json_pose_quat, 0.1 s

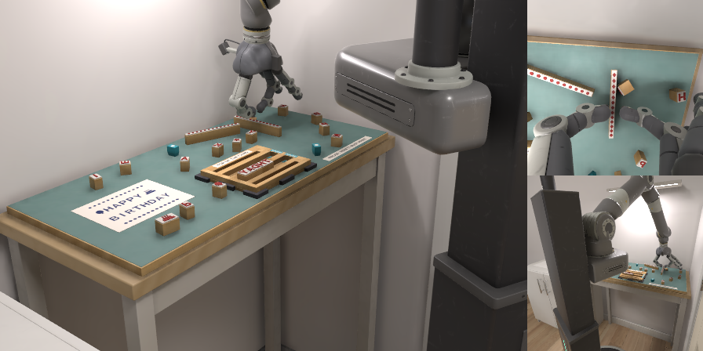R 677 59 919, 12 -2 -99, 44 -89 8, 13, tips 0 -19 158, 30 124 157, 0 17 160, -30 125 157. Base. Camera -675 661 1387, 84 -38 -39, -42 -91 -1
{"arm": {"position": [0.677, 0.059, 0.919], "rotation": [0.026, 0.971, 0.231, 0.056], "gripper": 0.013, "thumb": [0.000, -0.019, 0.158], "index": [0.030, 0.124, 0.157], "middle": [0.000, 0.017, 0.160], "ring": [-0.030, 0.125, 0.157]}, "base": [0.000, 0.000, 0.000]}

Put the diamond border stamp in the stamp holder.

{"arm": {"position": [0.674, 0.059, 0.913], "rotation": [0.026, 0.971, 0.230, 0.056], "index": [0.030, 0.125, 0.156]}}
